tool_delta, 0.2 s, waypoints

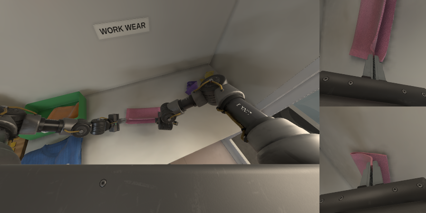R 3 703 372, -13 80 59, 4 60 -80, 3. L -258 701 353, 39 73 56, 3 60 -80, 2. Base. Head 0 56. Camera 747, 0 83 56, 100 0 0

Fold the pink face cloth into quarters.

R501511504504499500501 L499511504504500502500 B500500500
